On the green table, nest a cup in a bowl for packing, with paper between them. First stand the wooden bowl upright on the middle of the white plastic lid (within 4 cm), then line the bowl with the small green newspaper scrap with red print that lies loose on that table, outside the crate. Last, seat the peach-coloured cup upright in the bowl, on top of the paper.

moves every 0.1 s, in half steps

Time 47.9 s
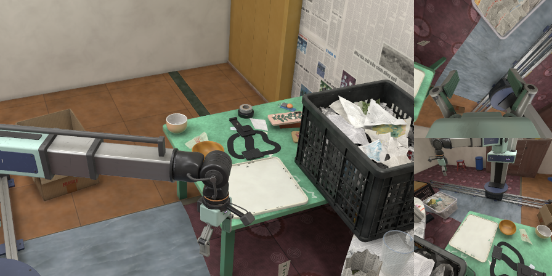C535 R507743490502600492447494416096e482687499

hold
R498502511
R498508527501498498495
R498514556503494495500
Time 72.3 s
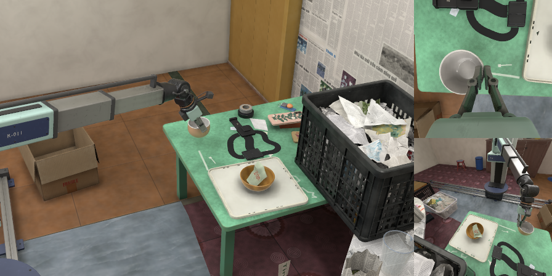C535 R499784684541589520543500410005e458728656

R592480386500518500500
R592480386500518500500
R594480387500518500500
R591478387499518497500
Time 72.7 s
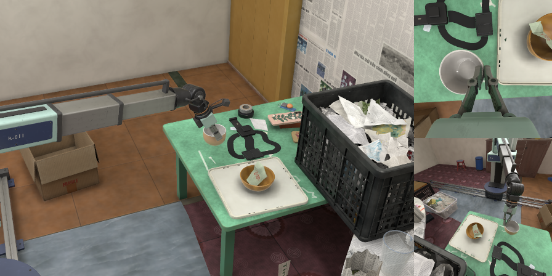C535 R514781666542589515534500406005e471725642

R591480387499518497500
R591480387500518500500
R594484387500518500500
R594488387500518500500
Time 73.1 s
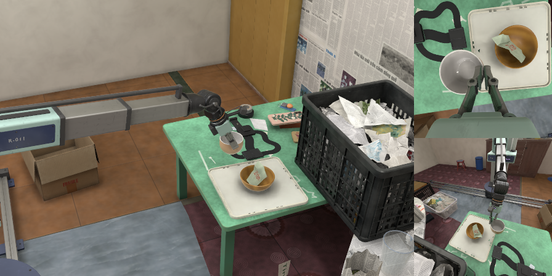C535 R529778648544589511524500403005e483723628

R592494386500518500500
R589500391500516500500
R583506396500514500500
R569508416
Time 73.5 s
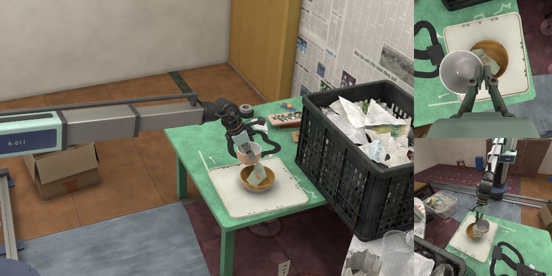C535 R543777630544589507515500401005e496722614

R551510437
R529508464
R514504481
hold
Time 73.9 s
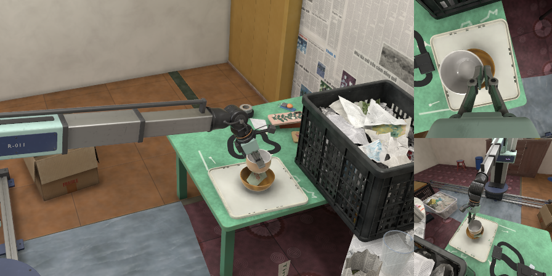C535 R550779622545589506513500401005e502724608

hold
hold
hold
R500514500501500498500
R501532498
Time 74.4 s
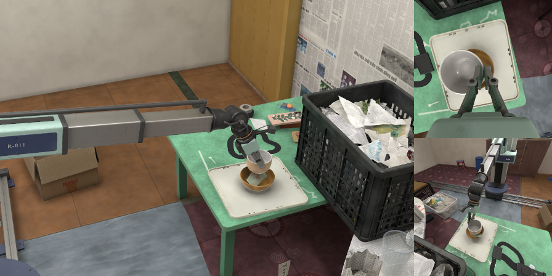C535 R550779622545589506513500401005e502724608

R499556494504500498500
R499568490504500498500
R497566486504500498500
R498554485
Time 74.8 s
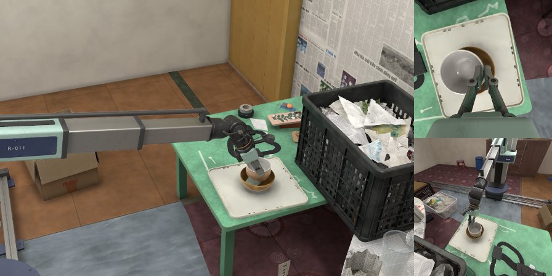C535 R550787621546589507513501401005e502733606

R497540486
R499532490
R499520494
hold
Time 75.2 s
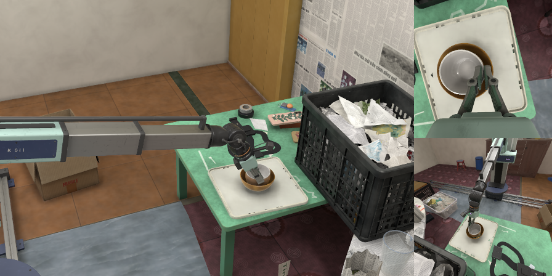C535 R550794619547588508513502401005e501738604

hold
hold
hold
R500502500
R499500502497500501510
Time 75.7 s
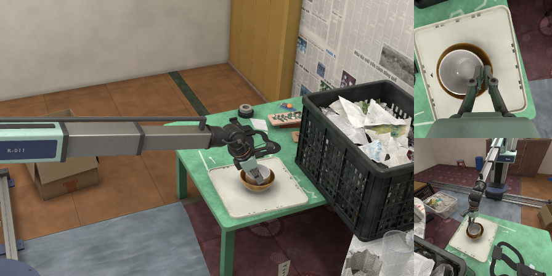C535 R550794619547588509513503401005e501738604

R499500502497500501506
hold
hold
R500498500
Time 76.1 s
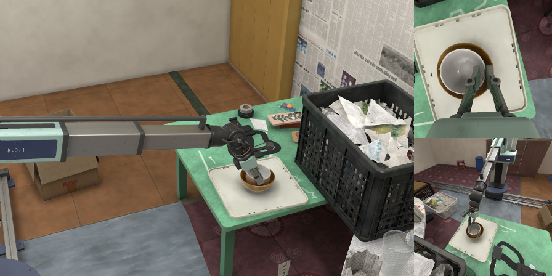C535 R549794619546588508513502401012e501738604

R500486500
R500466500500500500518
R496436500
R488412497500500500540
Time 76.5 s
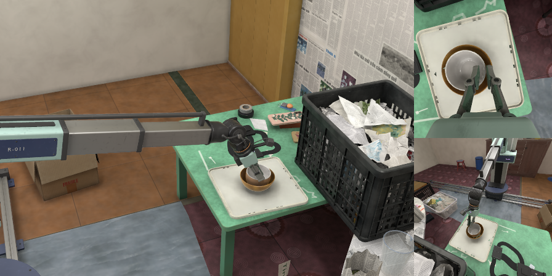C535 R549788619546588508513502401021e501734604

R464396494
R441392489500500500540
R425398488
R423408487500500500517
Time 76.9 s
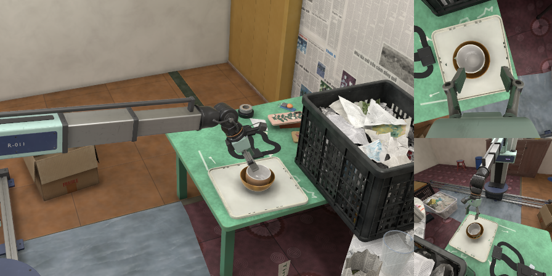C535 R540771617546588508513502401075e493719603

R435430490
R451448491
R470470495
R485484498
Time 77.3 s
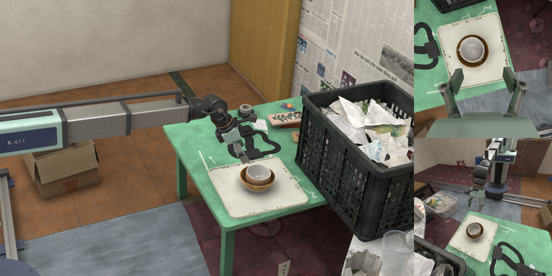C535 R533763616546588508513502401080e484710601

hold
hold
hold
hold
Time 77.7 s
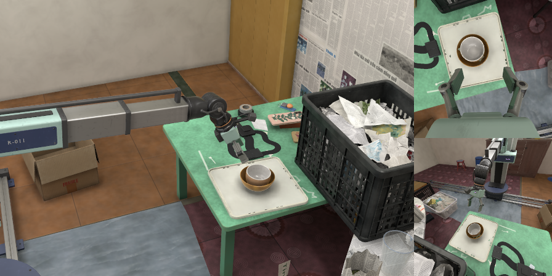C535 R532763616546588508513502401080e483710601

hold
hold
hold
hold
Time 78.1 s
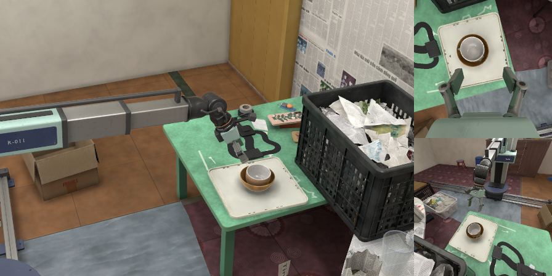C535 R532763616546588508513502401080e484710601

done
